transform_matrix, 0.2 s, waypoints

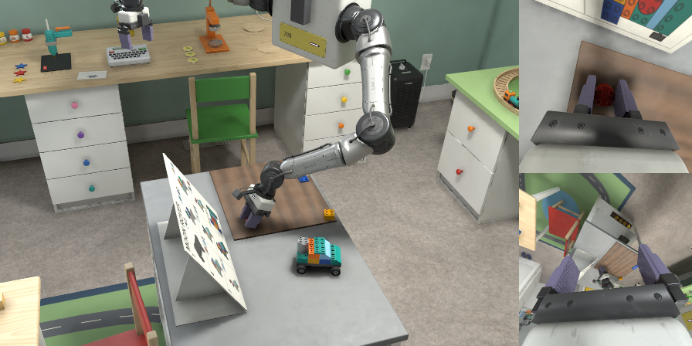R 526 -347 437, 6 10 -99, -97 -22 -8, 94. L 572 222 31, 42 -18 -89, -39 -92 0, 31. Base. Camera 1530 1174 1206, -58 -55 -59, -69 72 1
right matrix: 0.227 -0.972 0.060 0.526 -0.970 -0.221 0.098 -0.347 -0.082 -0.080 -0.993 0.437; gripper: 0.094
left matrix: 0.816 -0.393 0.424 0.572 -0.349 -0.919 -0.181 0.222 0.461 0.000 -0.887 0.031; gripper: 0.031
base: 0.000 0.000 0.000

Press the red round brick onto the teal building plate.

left matrix: 0.818 -0.386 0.427 0.571 -0.343 -0.923 -0.177 0.224 0.462 -0.002 -0.887 0.054; gripper: 0.000
